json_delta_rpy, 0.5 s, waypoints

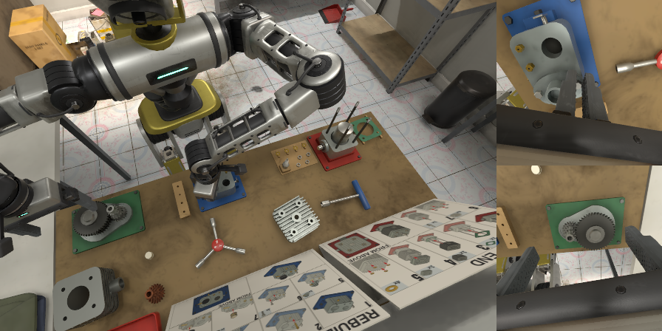R 283 -349 225, 0 0 -100, 0 -100 0, 110. L 320 -25 82, 0 0 -100, 80 -61 0, 9. Base. Camera 590 -49 736, -40 21 -89, 47 88 -1

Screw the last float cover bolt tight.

{"right": {"position": {"x": 0.0, "y": -0.1, "z": 0.2}}, "left": {"position": {"x": 3.0, "y": -4.9, "z": 0.0}, "rotation": {"roll": 0.1, "pitch": 0.0, "yaw": -35.4}, "grip": 0.05}, "base": {"forward": 0.0, "left": -0.1, "turn_left": 0.0}}
